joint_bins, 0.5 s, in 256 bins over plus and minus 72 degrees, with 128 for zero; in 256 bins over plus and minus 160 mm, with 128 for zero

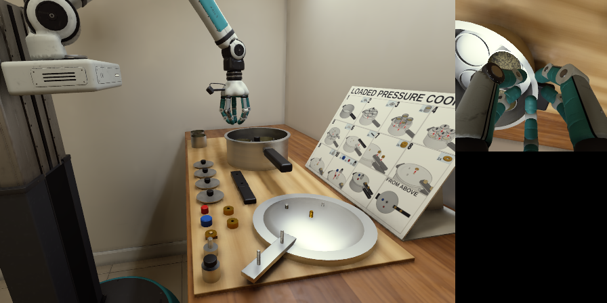R joints -17 44 101 -4 37 -28, 573 146 146, -2 -5 -100, 67 74 -5, 30, tips 0 -23 146, 21 -7 146, 13 18 147, -14 19 146, -21 -7 146. Torso joints 862. Base. Camera 375 -828 328, 16 94 -30, 98 -18 -4

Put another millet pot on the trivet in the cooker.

102 123 148 131 111 184 49 128 128 128 128 128 128 128 128 128 128 128 128 128 128 128 128 128 128 128
